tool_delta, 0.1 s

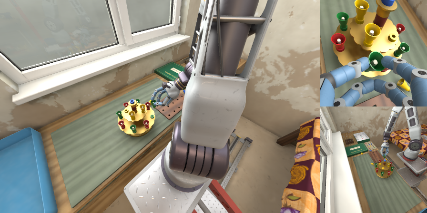R -18 439 413, -70 71 -8, -38 -27 88, 16, tips 19 -12 145, 18 20 148, -18 4 142, -18 -5 142. Base. Head -43 49. Camera 617, 0 76 65, 100 0 0

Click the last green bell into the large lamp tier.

R516485516508512486485t499527485i501448456m500467475r500533475 B500500500
